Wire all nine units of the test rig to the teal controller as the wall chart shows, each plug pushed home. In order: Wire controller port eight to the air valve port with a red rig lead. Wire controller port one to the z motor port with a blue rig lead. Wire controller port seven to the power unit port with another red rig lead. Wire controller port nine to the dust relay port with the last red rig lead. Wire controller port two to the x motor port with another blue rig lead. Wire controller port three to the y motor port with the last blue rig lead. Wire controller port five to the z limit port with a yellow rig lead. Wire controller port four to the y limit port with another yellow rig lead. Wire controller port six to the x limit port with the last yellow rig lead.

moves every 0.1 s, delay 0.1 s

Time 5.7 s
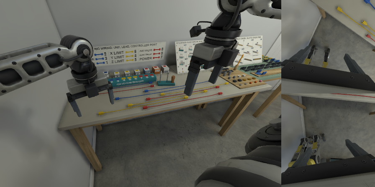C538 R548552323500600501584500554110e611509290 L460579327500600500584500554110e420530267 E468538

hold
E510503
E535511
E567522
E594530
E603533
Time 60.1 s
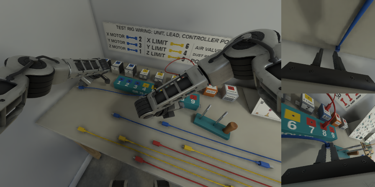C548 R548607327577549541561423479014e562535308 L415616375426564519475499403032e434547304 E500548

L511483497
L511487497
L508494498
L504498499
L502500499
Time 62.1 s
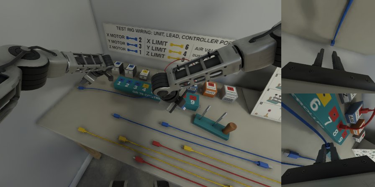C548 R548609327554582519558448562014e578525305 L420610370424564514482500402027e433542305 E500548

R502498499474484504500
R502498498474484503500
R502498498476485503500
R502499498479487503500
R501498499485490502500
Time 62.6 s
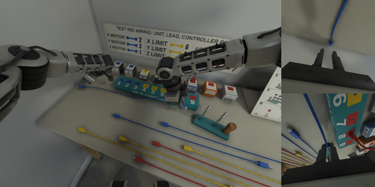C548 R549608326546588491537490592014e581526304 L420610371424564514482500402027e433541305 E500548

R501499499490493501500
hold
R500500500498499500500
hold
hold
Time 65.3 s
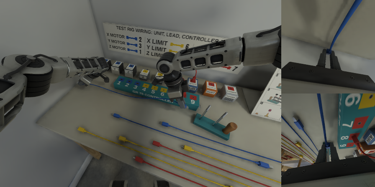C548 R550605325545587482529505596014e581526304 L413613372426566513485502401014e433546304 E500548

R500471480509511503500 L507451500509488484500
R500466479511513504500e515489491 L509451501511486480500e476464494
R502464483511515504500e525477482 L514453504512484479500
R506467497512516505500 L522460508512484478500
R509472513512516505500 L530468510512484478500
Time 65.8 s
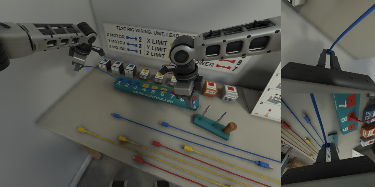C548 R550588316536593490550490586014e593515297 L420588373448585512513521403014e420528302 E500548

R511477529512515504500 L538476515512484478500
R513481541512515504500 L545482518512484478500
R515482546512515504500 L548484519513484478500e513495505
R515483548512515504500 L547483518513484479500
R512484550511512504500e495498503 L541484516511486482500
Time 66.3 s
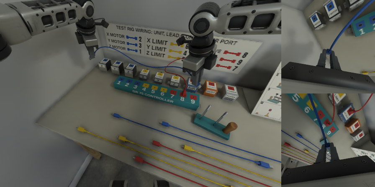C548 R557576335526596502574479564014e599510291 L442576382481596523552529420014e423523303 E500548

R510487552509509503500e488498508 L533487513508490485500
R507491552507506501500e480500513 L523490510505494490500
R504494548504504501500 L514493506503496495500
R502496536 L507496503
R501498524 L503497501
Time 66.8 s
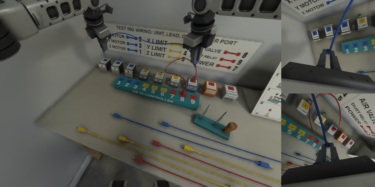C548 R561570361522597510583476550014e592511296 L456570387496595532568526432014e428522304 E500548

R500500512501499499500
hold
hold
hold
hold
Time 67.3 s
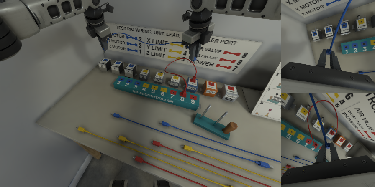C548 R561570366523597511583474550014e587512299 L457569388496595532568526432014e429522305 E500548

R500502500 L500502500
R500507500e499506500 L500508500e499507500
R500513500e499513500 L500514500e499514500
R499515500e499515500 L500515501e499515500
R500510500e500510500 L500509501e500510499
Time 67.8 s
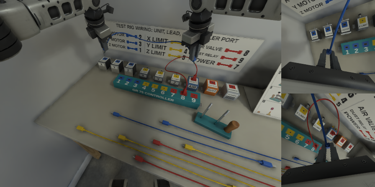C548 R561570366523597511583475550014e587511299 L457570387496595532568526432014e429521304 E500548

R500503500
hold
hold
hold
hold
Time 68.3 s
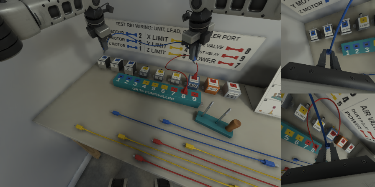C548 R561570366523597511583475550014e587512299 L457570388496595532568526432014e429522305 E500548

hold
hold
R495500504502502501500 L505500503502498497500
R488501509505505502500 L512500507504496494500
R479501516508510503500 L522500512506493489500
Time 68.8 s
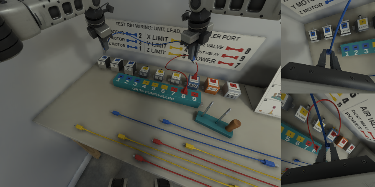C548 R560570367522597512584474548014e586512299 L458570389498594534570525433014e429523305 E500548

R472501523511513504500 L530501517509490486500
R466504528513515504500 L536504521510487483500
R464511529514517505500 L538508523511486482500
R466521527514516505500 L536517522511488482500
R470529524512514504500 L532526519510489484500
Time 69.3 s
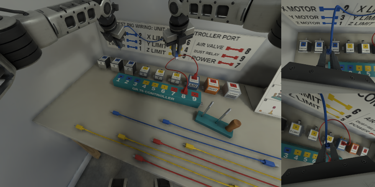C548 R543574380521594527595474518014e573516305 L476573399515585551588512454014e435528306 E500548

R477532519510511503500e471518507 L525534515508491488500
R483530514508508502500 L518537511506494491500e513521501
R490521509505504502500 L510534506504496495500
R495511504502502501500 L505527503502498498500
R499504501 L502519501
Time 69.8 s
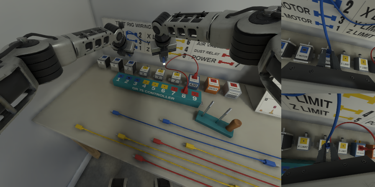C548 R534587388521590537597477499014e560525307 L486590405522575562594500466014e442538307 E500548

L500511501
R500500500 L500505500
hold
hold
hold
L500501500
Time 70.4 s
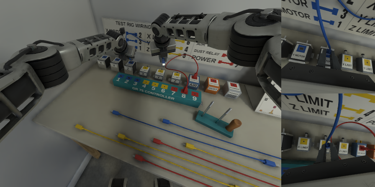C548 R533588388522590537597477499014e559526308 L486594405522575562594500466014e444542306 E500548

L499503501499500499500
L499506501
L500506500499500500500
L500506500
L500506500
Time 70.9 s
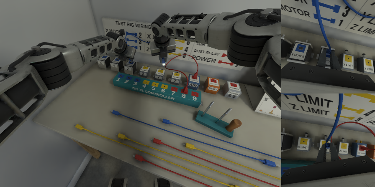C548 R533588388522590537597477499014e559526308 L486596406523576561594499466014e446543306 E500548

L500506500
L500506500
L500508500
L500509500
L500509500
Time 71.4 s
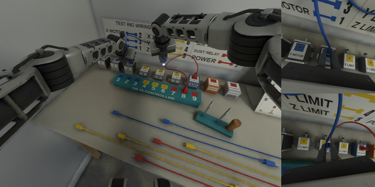C548 R533588388522590537597477499014e559526308 L486598406523576561594499466014e447544306 E500548

L500511500
L500513500
L500515500
L500514500
L500502501500500500500
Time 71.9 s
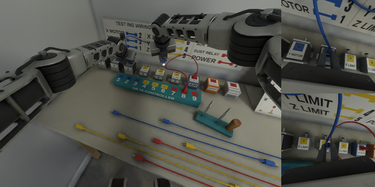C548 R533587389522590537597477499014e559526308 L486600406523575562594499466014e448546306 E500548

hold
hold
L500502501500500500500
hold
hold
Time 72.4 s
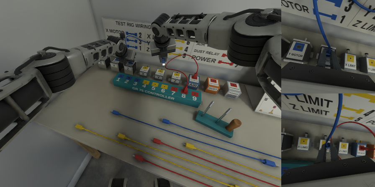C548 R533588388522590537597477499014e559526308 L486600406523576561594499466014e447545306 E500548

L500502500500500501500
L500503500500500501512
hold
hold
hold
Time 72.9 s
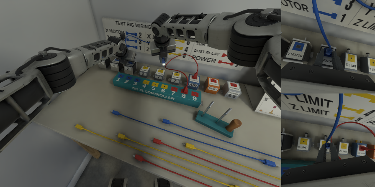C548 R533588388522590537597477499014e559526308 L486600405522576561594500466026e448546306 E500548

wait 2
L499495497
L497489493
L495479489
L494470485
L491459483
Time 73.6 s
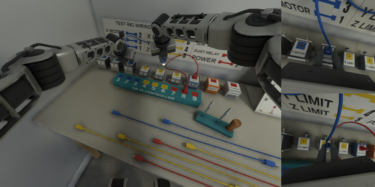C548 R533588388522590537597477499014e559526308 L485595403522576561594500466026e440542306 E500548

L489453484e468472495
L486454487e472473495
Re500500500 L483461489e477479493
L483474493e482488494
L486484496e487493495
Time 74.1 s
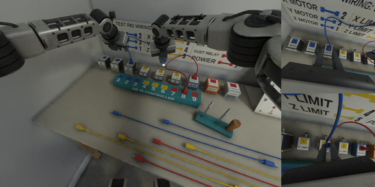C548 R533588388522590537597477499014e559526308 L478573395522576561594500466026e423530303 E500548

L492493498e493496497
hold
hold
hold
B499500505
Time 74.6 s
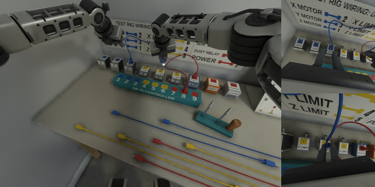C548 R533588388522590537597477499014e559526308 L474569394522576561594500466026e419527302 E500548

B497500519
R499500500 L499500500 B494500537
L497499499 B492500549
R498500500 B492500550
R499500500 L500500500 B494500540
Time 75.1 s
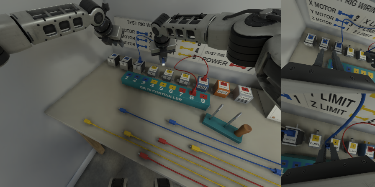C548 R533588388521590537597477499014e558526308 L474569394522576561594500466026e419527302 E500548

B497499522
R502500500 L502501501
R503500500 L503500500
hold
hold
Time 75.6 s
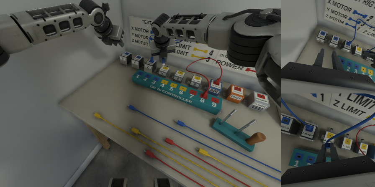C548 R533588388522590537597477499014e558526308 L474569394522576561594500466026e419528302 E500548

hold
hold
R493500499502503501500 L492495498
R484500497505506502500 L483489496
R472499495509510503500 L473483494
